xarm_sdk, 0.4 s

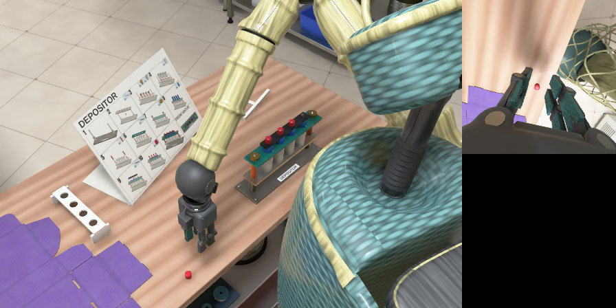R 359 222 120, 1 -1 -100, -95 -32 -1, 36. Base. Camera -257 457 1106, 62 -32 -72, -45 -90 2
arm.set_servo_cartesian([358.7, 222.3, 119.9, -179.6, -0.8, -71.3])
arm.set_gripper_position(271)
base.move(0.0, 0.0, 0.0)

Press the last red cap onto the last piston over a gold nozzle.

arm.set_servo_cartesian([334.7, 268.8, 66.1, -179.5, -0.4, -71.3])
